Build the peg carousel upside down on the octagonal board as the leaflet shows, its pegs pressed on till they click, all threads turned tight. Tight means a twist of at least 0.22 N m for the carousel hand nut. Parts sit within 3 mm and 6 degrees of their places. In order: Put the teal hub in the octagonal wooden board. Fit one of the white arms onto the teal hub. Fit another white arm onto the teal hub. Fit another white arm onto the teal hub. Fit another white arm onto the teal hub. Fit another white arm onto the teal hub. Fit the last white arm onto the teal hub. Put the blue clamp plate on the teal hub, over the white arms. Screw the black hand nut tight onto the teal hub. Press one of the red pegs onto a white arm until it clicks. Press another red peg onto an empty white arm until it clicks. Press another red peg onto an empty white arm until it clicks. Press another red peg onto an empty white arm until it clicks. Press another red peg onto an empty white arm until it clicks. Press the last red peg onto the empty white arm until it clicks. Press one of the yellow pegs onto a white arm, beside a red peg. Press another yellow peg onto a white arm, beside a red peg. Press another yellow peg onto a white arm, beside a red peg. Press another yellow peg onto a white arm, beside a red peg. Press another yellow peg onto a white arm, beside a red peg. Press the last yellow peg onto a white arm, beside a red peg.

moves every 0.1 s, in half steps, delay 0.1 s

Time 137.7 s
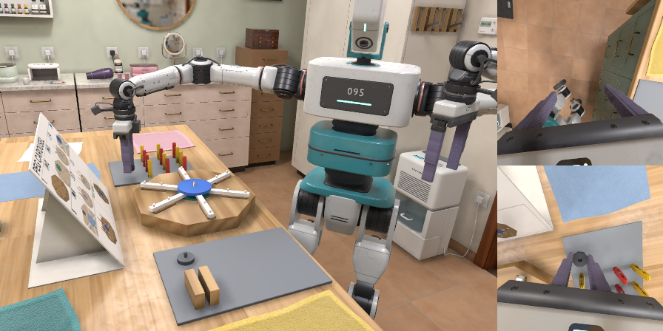C522 R407629546500600500491500600033e459555600 L616587461500600500424500435115e687541471

R589468446500458500500
R590472444501456497500
R590474444501456497500
R592478443501456497500
R592480443499456498500
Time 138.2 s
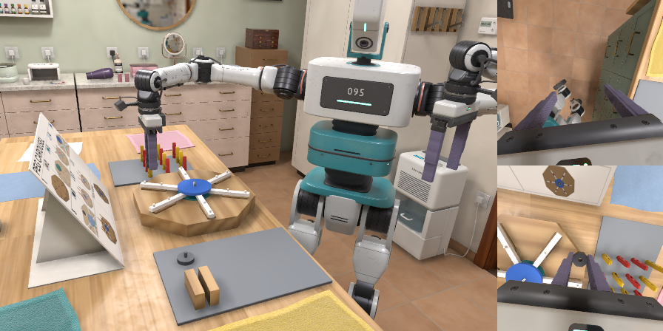C522 R431620531499600500454499589033e459555601 L616587461500600500424500435115e687541471

R591480441499456498500
R591482441499458498500
R588486444499458498500
R578496450499464498500
R562504460499472498500
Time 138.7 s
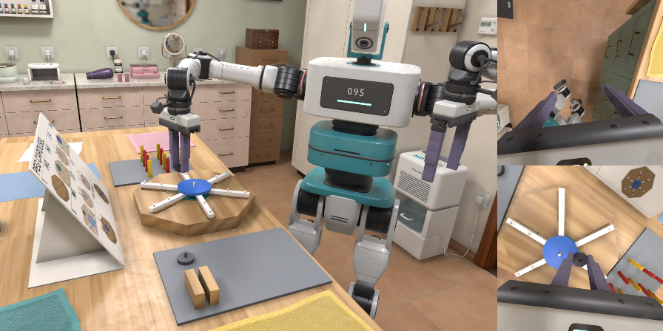C522 R455615516499600500423499563033e458550591 L616587461500600500424500435115e687541471

R538514476499484498500
R516518490
R504512499
R500504500
R500500500500500500500
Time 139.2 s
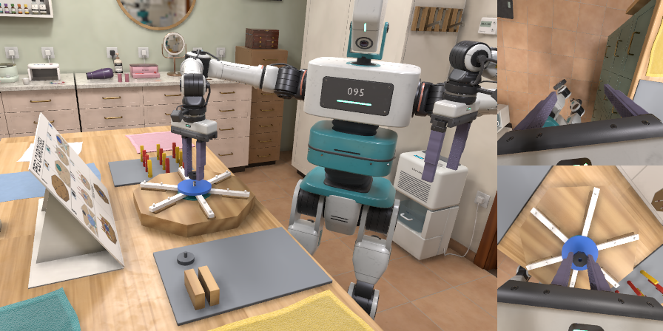C522 R465618510500600500415500552033e458548585 L616587461500600500424500435115e687541471

hold
hold
R500504500
R499508498
R499512498
R500512500
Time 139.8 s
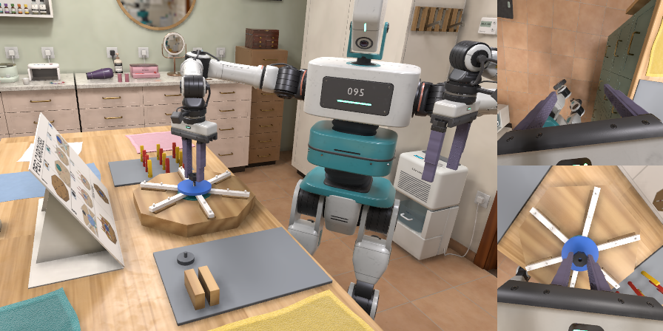C522 R465619510500600500415500552033e458549584 L616587461500600500424500435115e687541471

R500512500
R500510500
R500510500
R500512500
R500512500
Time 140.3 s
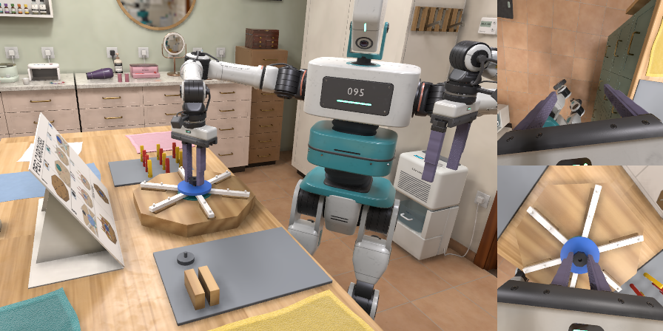C522 R465622510500600500415500552033e457549584 L616587461500600500424500435115e687541471

R498514501
R500500500
hold
hold
hold
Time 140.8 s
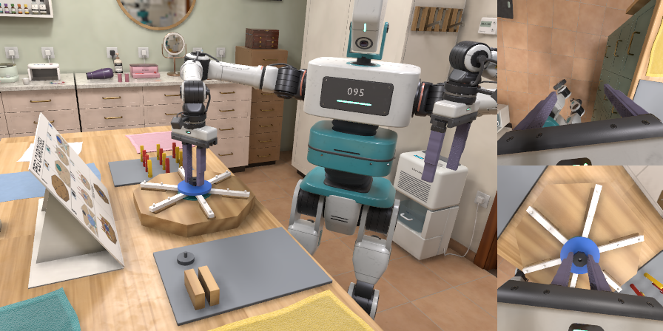C522 R465622510500600500415500552033e457549584 L616587461500600500424500435115e687541471

hold
hold
R498500501498534501500
R498500501498572501500
R500500500498596501500
R500502500498606501500
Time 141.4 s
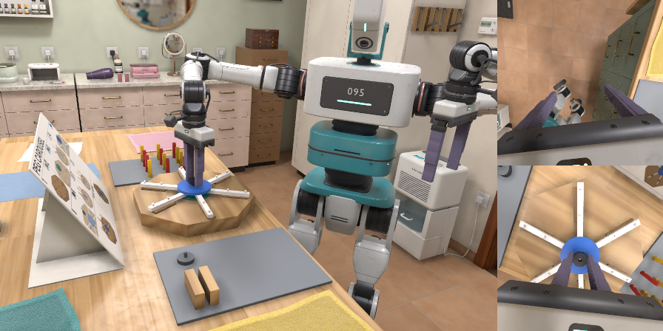C522 R465622510500600500438500578033e457550584 L616587461500600500424500435115e687541471

R498502501498610501500e501496502
R498502501498612501500
R498502501499612503500
R498502501499612503500
R498502501499612503500e501494497
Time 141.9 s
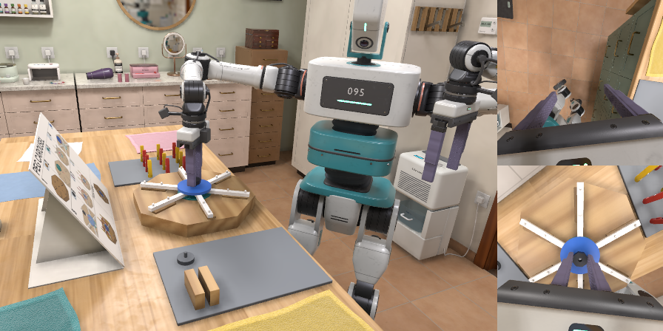C522 R465622510500600500536500593033e457550585 L616587461500600500424500435115e687541471

R498502501501614502500
R498502501501614502500
R498502501499612503500
R498502501499612503500
R498502501501612502500e501490497
